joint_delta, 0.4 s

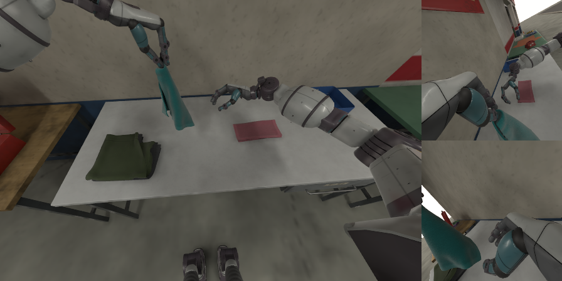R joints 67 49 -61 88 128 -44 1, 716 -99 1013, -38 81 -44, 91 42 0, 45, tips 21 25 153, 30 90 155, 6 90 154. L joints 102 54 -70 109 99 -59 -2, 672 105 1255, 3 -20 -98, -54 82 -18, 0, tips 23 -44 154, 30 -64 155, 5 -56 152. Torso joints 523. Base. Head -6 54. Camera 156 -7 1487, 58 -6 -81, -10 -100 0

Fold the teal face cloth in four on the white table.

R500500500500500500500501t500500500i500500500m500499500 L500500500500500500499500t504458481i499527487m501506496 B500500500 E501500
